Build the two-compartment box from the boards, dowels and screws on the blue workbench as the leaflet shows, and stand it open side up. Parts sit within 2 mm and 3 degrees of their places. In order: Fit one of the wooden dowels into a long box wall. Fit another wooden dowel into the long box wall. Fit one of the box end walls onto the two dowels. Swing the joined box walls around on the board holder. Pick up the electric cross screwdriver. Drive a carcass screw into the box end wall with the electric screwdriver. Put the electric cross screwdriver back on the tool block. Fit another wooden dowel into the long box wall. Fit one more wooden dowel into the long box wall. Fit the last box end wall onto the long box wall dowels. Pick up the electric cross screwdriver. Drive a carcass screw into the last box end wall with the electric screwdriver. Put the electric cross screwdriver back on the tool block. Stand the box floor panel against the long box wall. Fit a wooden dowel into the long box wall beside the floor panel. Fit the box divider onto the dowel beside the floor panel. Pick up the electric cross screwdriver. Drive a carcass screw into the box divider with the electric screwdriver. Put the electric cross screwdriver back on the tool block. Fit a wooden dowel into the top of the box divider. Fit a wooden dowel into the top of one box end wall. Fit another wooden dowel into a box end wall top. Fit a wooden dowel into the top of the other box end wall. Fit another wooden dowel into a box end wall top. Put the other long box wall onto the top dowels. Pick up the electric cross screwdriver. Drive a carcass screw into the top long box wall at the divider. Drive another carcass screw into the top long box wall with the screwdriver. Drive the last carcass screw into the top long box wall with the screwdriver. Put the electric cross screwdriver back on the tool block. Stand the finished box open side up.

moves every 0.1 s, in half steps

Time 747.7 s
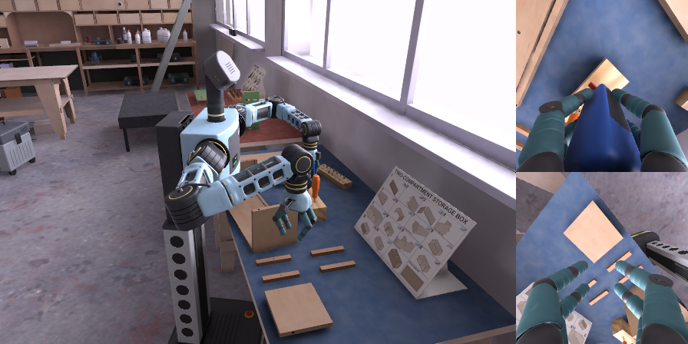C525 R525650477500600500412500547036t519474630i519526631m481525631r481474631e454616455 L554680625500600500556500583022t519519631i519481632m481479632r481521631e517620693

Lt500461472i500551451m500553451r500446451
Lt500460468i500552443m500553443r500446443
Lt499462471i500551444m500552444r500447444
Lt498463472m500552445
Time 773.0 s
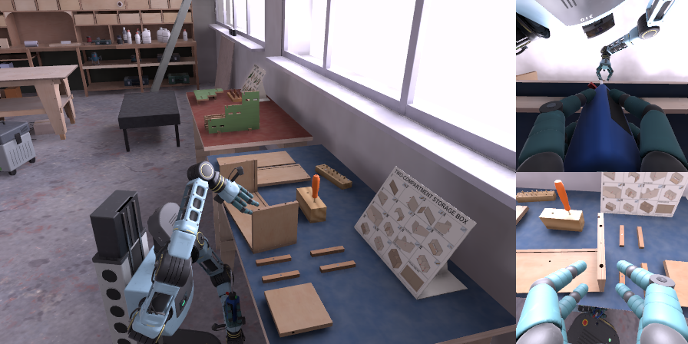C525 R491663538570567526535500406040t519472630i519528631m481528631r481472631e437677470 L472778538500400500524500403016t519516629i519485630m481483630r481518630e455800604

Li503550443m503551442r503448441
Li503550443m503551442r503448441
Li503550443m503551442r503448441
Li503550443m503551442r503448441
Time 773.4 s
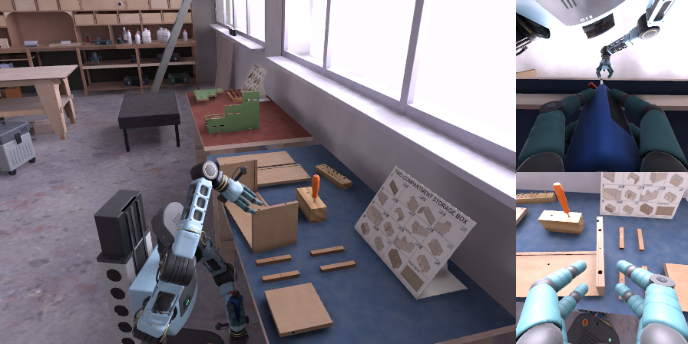C525 R494663539570567526535500406040t519472630i519528631m481528631r481472631e439677471 L475778539499400500524500403016t519516629i519485630m481483630r481518630e458800605

Li503550443m503551442r503448441
Li503550443m503551442r503448441
Li503550443m503551442r503448441
Li503550443m503551442r503448441
Li503550443m503551442r503448441
Li503550443m503551442r503448441
Li503550443m503551442r503448441
Li503550443m503551442r503448441
Li503550443m503551442r503448441
Li503550443m503551442r503448441
Li503550443m503551442r503448441
Li503550443m503551442r503448441
Li503550443m503551442r503448441
Li503550443m503551442r503448441
Li503550443m503551442r503448441
Li503550443m503551442r503448441
Li503550443m503551442r503448441
Li503550443m503551442r503449441
Li503550443m503551442r503449441
Li503550443m503551442r503449441
Li503550443m503551442r503449441
R500500500 Li503550443m503551442r503449441
Li503550443m503551442r503449441
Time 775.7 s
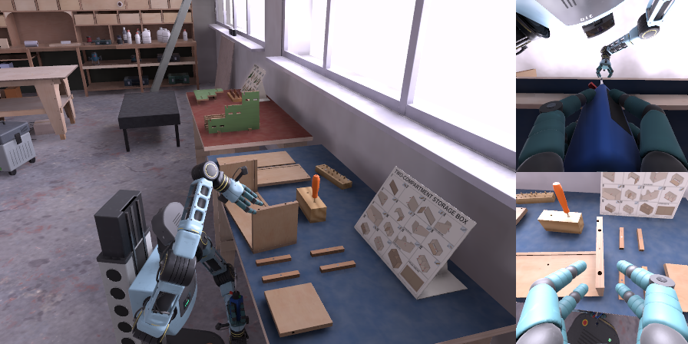C525 R495663539570567526535500406040t519472630i519528631m481528631r481472631e440677471 L476778538500400500524500403016t519516629i519485630m481483630r481518630e458800605

Li503550443m503551442r503449441
Li503550443m503551442r503449441
Li503550443m503551442r503449441
Li503550443m503551442r503449441
R508508507 Li503550443m503551442r503449441
R528526515 Li503550443m503551442r503449441
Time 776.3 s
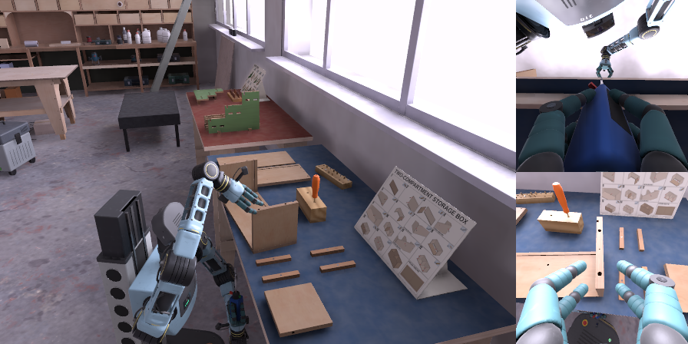C525 R495663539570567526535500406040t519472630i519528631m481528631r481472631e440678471 L476778538500400500524500403016t519516629i519485630m481483630r481518630e458800605

R544540524t500504500i500496500m500495500r500504500 Li503550443m503551442r503449441
R550546525501498498500 Li503550443m503551442r503449441
R547544523t500504500i500496500r500504500 Li503550443m503551442r503449441
R541540520t500504499i500492498m500492498r500507498 Li503550443m503551442r503449441
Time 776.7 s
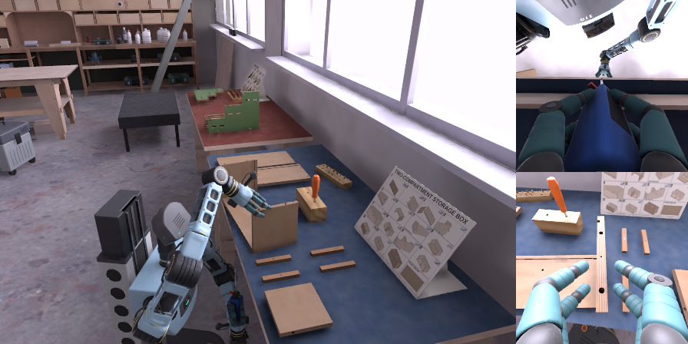C525 R503670543570567526536500407033t519476630i519524631m481524631r481475631e444680471 L476778539500400500524500403016t519516629i519485630m481483630r481518630e458800605

R537536516t500518494i500471489m500472488r500528489 Li503550443m503551442r503449441
R534534514t500506499i500490498m500490498r500510498 Li503550443m503551442r503449441
R525526509t500495502i500508503m500508503r500493503 Li503550443m503551442r503449441
R518520510t500490504i500513504m500513504r500489504 Li503550443m503551442r503449441
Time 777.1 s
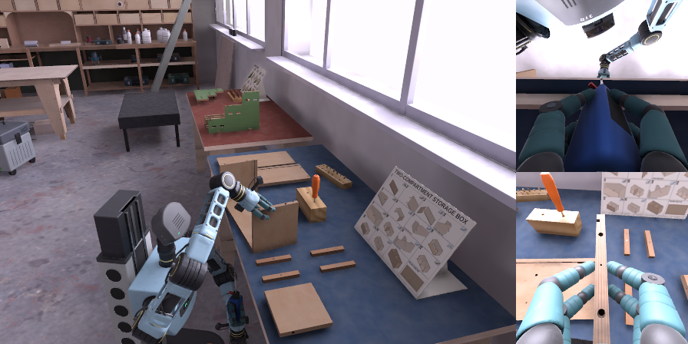C525 R509676545570566527536500407016t519482629i519515629m481515629r481484629e448682472 L476778538500400500524500403016t519516629i519485630m481483630r481518630e458800605

Ri500512503m500512503 Li503550443m503551442r503449441
Rt500498501i500505501m500505501r500496501 Li503550443m503551442r503449441
Ri500501500m500501500r500499500 Li503550443m503551442r503449441
Ri500499500m500499500r500501500 Li503550443m503551442r503449441
Rt500506500i500494500m500494500r500506500 Li503550443m503551442r503449441
